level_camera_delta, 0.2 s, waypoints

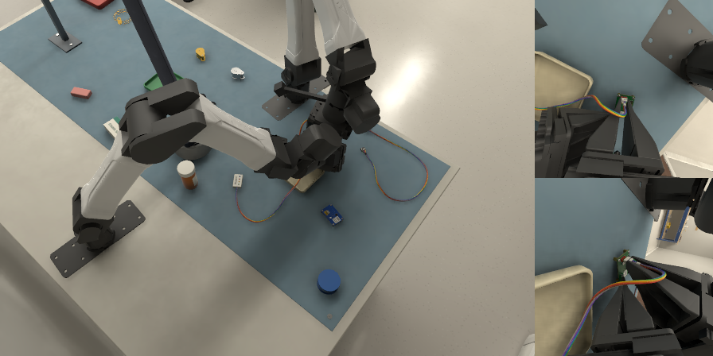R 119 807 601, 55 52 66, 8 -81 57, 0. L 97 794 625, -10 99 8, 43 -3 90, 9. Camera 823, -1 85 52, 100 1 0

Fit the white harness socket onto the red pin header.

R500500500500500500501 L500500500500500500491
